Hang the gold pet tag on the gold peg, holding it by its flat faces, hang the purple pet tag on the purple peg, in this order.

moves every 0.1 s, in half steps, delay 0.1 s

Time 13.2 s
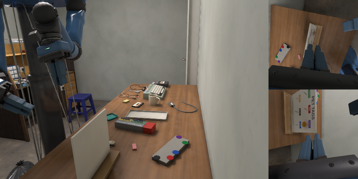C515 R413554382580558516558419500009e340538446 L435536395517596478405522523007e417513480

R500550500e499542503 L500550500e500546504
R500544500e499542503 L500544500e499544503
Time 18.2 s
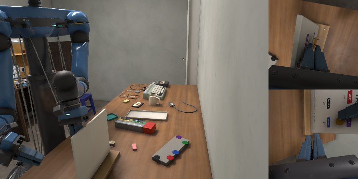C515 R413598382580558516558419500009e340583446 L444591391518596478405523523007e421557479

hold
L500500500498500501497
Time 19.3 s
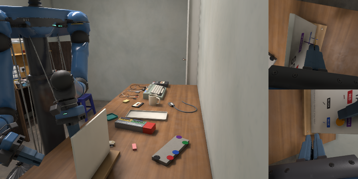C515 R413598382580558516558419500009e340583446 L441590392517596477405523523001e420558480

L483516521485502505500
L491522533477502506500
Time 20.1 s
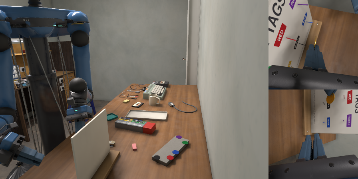C515 R413598382580558516558419500009e340583446 L438598412510581442403521512001e417582514

L506538552470504516500
L511538543471502518500
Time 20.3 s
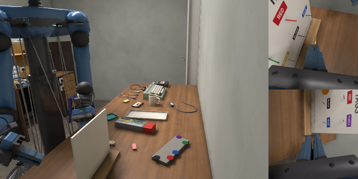C515 R413598382580558516558419500009e339583446 L439602419505574433402518512001e415586527

L517534536471500518500
L524528529474498514500
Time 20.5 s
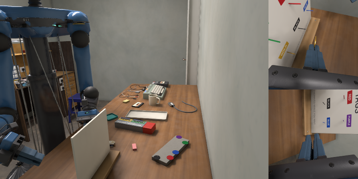C515 R413598382580558516558419500009e340583446 L441606423500566425401512510001e413588537

L530522522478496510500
L532514512487496506500
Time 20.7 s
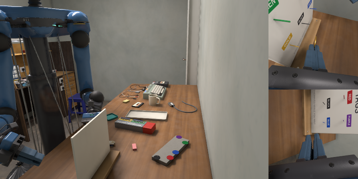C515 R413598382580558516558419500009e340583446 L443609426498558419401508508001e411588544

L529508500495496502500
L516502497
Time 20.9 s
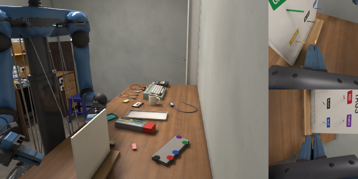C515 R413598382580558516558419500009e340583446 L447610427498555417400506507001e411588546

hold
L500500500
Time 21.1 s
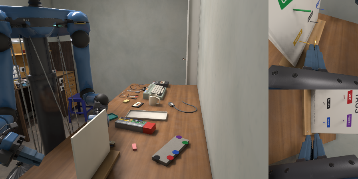C515 R413599382580558516558419500009e340583446 L448610427498555416400506506001e411588545

hold
hold
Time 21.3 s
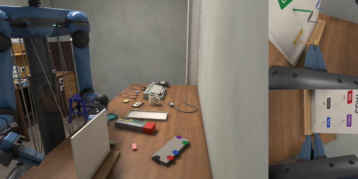C515 R413598382580558516558419500009e340583446 L448610427499555416400506506001e411588545

L506500499
L514502496
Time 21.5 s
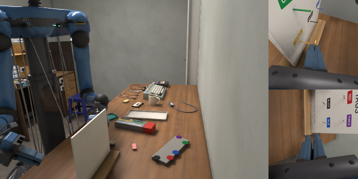C515 R413598382580558516558419500009e340583446 L448610427499555416400506506001e411588545

L514502496
L510502498
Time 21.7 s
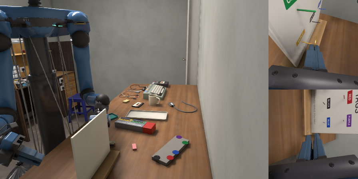C515 R413598382580558516558419500009e340583446 L450611426499555416400506506001e411588544

L506502499
L506502499
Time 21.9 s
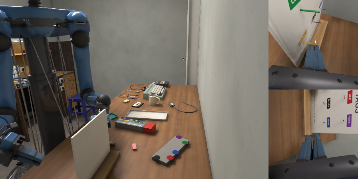C515 R413598382580558516558419500009e340583446 L451611426498555416400506506001e412588544

L508500499
L508500499
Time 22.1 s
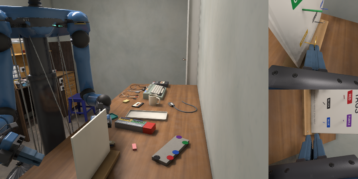C515 R413598382580558516558419500009e340583446 L452611426499555416400506506001e412588543

L509500496
L509502496
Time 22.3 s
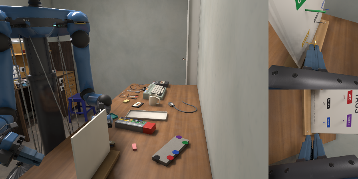C515 R413598382580558516558419500009e340583446 L453611426499555417400506506001e413588543

L506500499
L503500501498500501500
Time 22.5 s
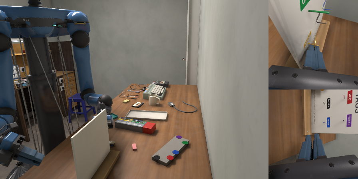C515 R413598382580558516558419500009e340583446 L454612425499555416400506506001e413588542

hold
hold
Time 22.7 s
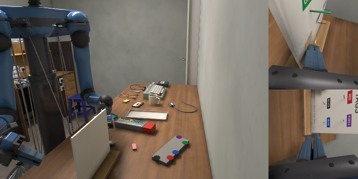C515 R413598382580558516558419500009e340583446 L454612425498554416400506506001e413588542

L500498500500500500510
L500498500500500500507
hold
L500500500
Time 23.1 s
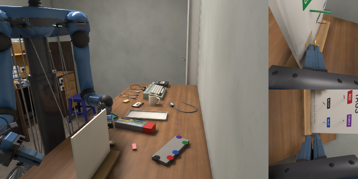C515 R413598382580558516558419500009e340583446 L454611425498554416400506506001e413588542

hold
hold
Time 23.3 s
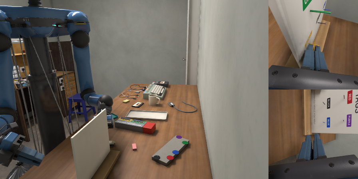C515 R413598382580558516558419500009e340583446 L454611425498554416400506506006e413588542

hold
hold
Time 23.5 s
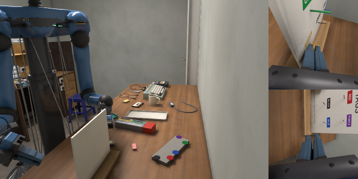C515 R413598382580558516558419500009e340583446 L454611425498554416400506506006e413588542

hold
hold
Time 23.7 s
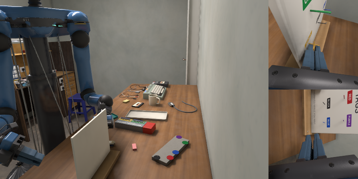C515 R413598382580558516558419500009e340583446 L454611425498554416400506506006e413588542

hold
hold
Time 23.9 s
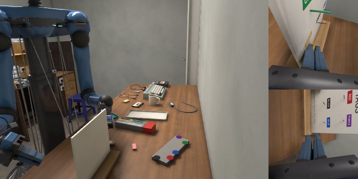C515 R413598382580558516558419500009e340583446 L454611425498554416400506506006e413588542

hold
hold
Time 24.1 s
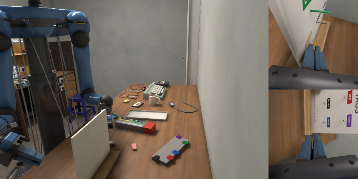C515 R413598382580558516558419500009e340583446 L454611425498554416400506506006e413588542

hold
hold
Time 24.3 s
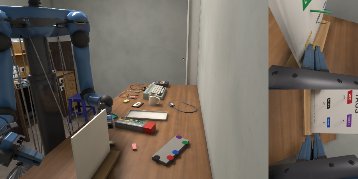C515 R413598382580558516558419500009e340583446 L454611425498554416400506506006e413588542

hold
hold
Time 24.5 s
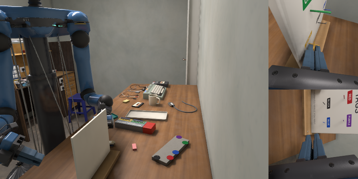C515 R413598382580558516558419500009e340583446 L454611425498554416400506506006e413588542

hold
L499492512500500500506
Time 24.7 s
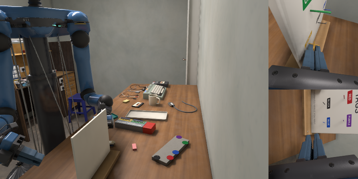C515 R413598382580558516558419500009e340583446 L454611425498554416400506506006e413588542

L498484525
L498482529
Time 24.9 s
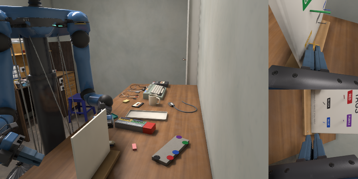C515 R413599382580558516558419500009e340583446 L454611426498554416400506506006e413588543

L496482530
L496480539500502496500
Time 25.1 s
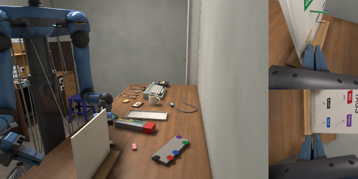C515 R413598382580558516558419500009e340583446 L454609429498554416400506506012e411588545

L501480550500502491500
L528484556499504483500
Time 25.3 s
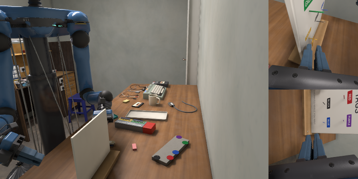C515 R413598382580558516558419500009e340583446 L453607434499554416400507506012e409589548

L556490556496508473500
L576498547498510468500
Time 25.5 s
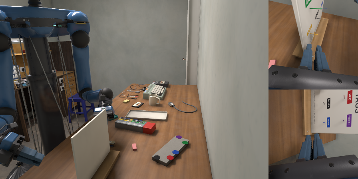C515 R413598382580558516558419500009e340583446 L456605440501554416401514508012e407588551

L589504532500510467500
L596508522500510467500
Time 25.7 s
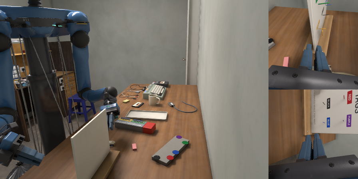C515 R412598382580558516558419500009e340583446 L464604445504553415404526511012e406588551

L600510516500510467500
L601510513500512467500
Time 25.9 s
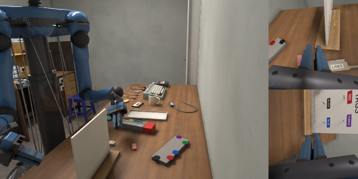C515 R413598382580558516558419500009e339583446 L474605448507552415409537515012e409589548

L602508513500512467500
L602508513500508467500
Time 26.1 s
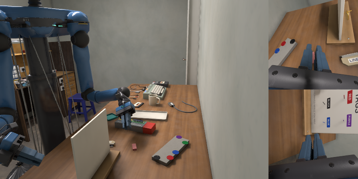C515 R413598382580558516558419500009e340583446 L486606449510551415415549519012e415588544

L603506514502508466500
L604504516502508466500
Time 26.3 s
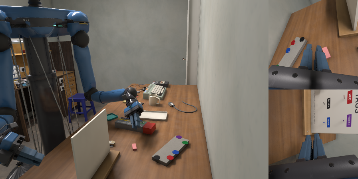C515 R413598382580558516558419500009e340583446 L497607451513549414422559522012e421588541

L602504517502506466500
L601504520504506465500
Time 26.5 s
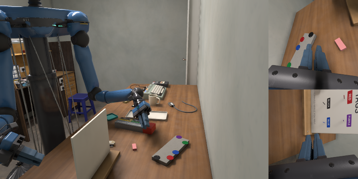C515 R413598382580558516558419500009e340583446 L509608453516548414431568525012e428586538

L601502524504506465500
L598502528505504467500
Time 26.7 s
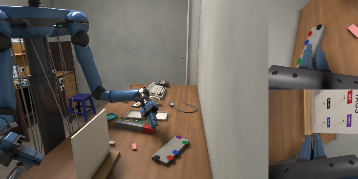C515 R413598382580558516558419500009e339583446 L520609455520547414442576528012e435584536

L596506531507500466500
L589512536508498464500
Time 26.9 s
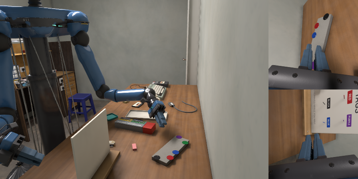C515 R413598382580558516558419500009e339583446 L531609458524545414452583530012e442582535

L582516540507498466500
L568526539508496470500
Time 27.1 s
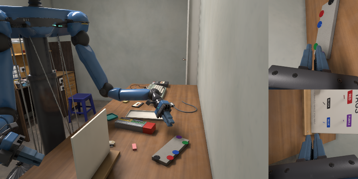C515 R413598382580558516558419500009e340583446 L541610461531544415464588532012e447580535

L553534535508494474500
L531538521505496482500
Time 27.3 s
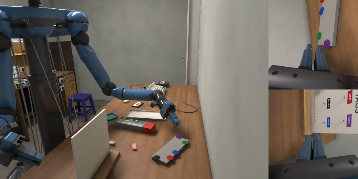C515 R413598382580558516558419500009e340583446 L549613466536542417474590534012e452578536

L515532509504498489500
L503518503
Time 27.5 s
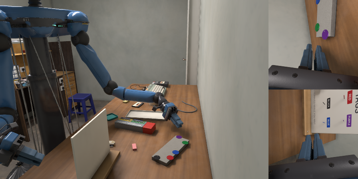C515 R413598382580558516558419500009e340583446 L554617468541541418480591536012e454576536

hold
L498500501
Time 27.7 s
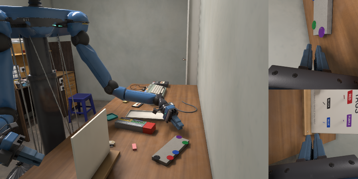C515 R413598382580558516558419500009e340583446 L554620469542541419482591536012e455576536

hold
hold
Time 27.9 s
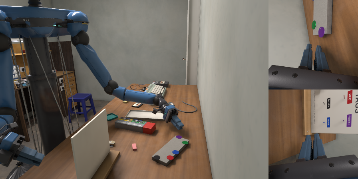C515 R413598382580558516558419500009e340583446 L554620469542541419482591537012e454576536

hold
L500512496
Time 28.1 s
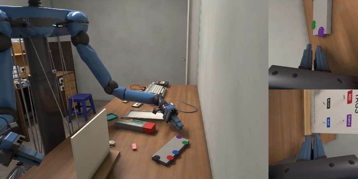C515 R413598382580558516558419500009e340583446 L554620469542541419482591537012e454576536

L499526492
L497532488498498501500
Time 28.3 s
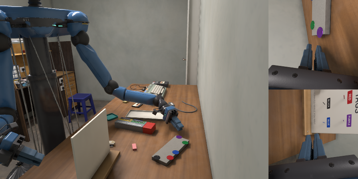C515 R413598382580558516558419500009e340583446 L554622468541541419482591537012e455576535

L498532486
L498522486
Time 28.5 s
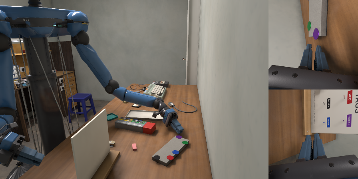C515 R413598382580558516558419500009e340583446 L553625467542541419481591536012e456575535

L497508484
L497502484
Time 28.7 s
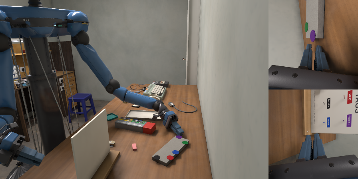C515 R413598382580558516558419500009e340583446 L553627465542540419481591536012e457574534

L498500486
L499500487
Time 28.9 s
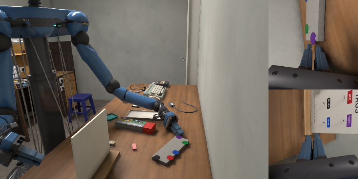C515 R413598382580558516558419500009e340583446 L553627463542540419481591536012e457574533

L499500489
hold
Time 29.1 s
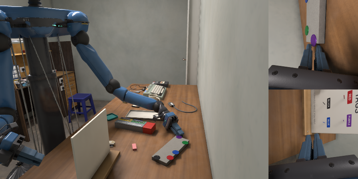C515 R413598382580558516558419500009e340583446 L553628462542541419481591536012e458574532

L499498498
hold
